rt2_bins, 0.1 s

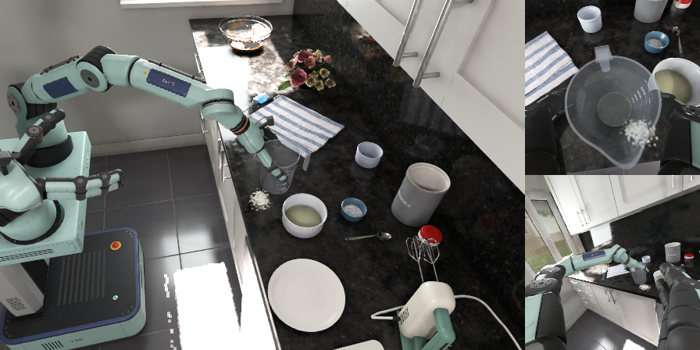R 328 -389 402, 80 60 -7, 54 -77 -35, 152, tips 0 -92 177, 15 90 178, -15 90 178. L 804 -198 114, 64 -5 -77, -8 -100 0, 118, tips 0 73 177, 15 -69 178, -15 -66 178. Camera 497 -1004 913, 22 67 -71, 97 -25 6

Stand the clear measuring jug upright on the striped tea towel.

0 133 128 125 128 128 128 0 128 128 128 128 128 128 128 128 128 128 128 134 128 128 128 88 128 126 129 128 130 129 128 131 129
